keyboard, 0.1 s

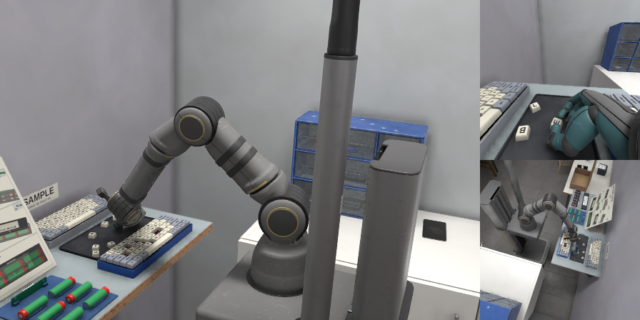R -296 625 1315, -53 73 43, 63 0 78, 5, tips 15 26 90, 15 50 91, 5 36 60. Base. Camera 635, 1 31 95, 100 -4 0

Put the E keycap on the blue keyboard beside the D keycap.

> r8 s1 x3
